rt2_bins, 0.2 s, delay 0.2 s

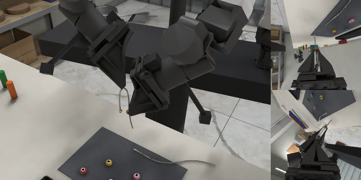R 418 -6 154, 15 81 -57, -80 -24 -55, 0. L 415 23 88, 23 -80 -56, 96 28 0, 13. Camera 816 183 475, -74 -29 -61, -36 93 0

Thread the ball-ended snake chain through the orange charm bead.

0 128 128 128 128 128 128 255 128 128 128 128 128 128 217
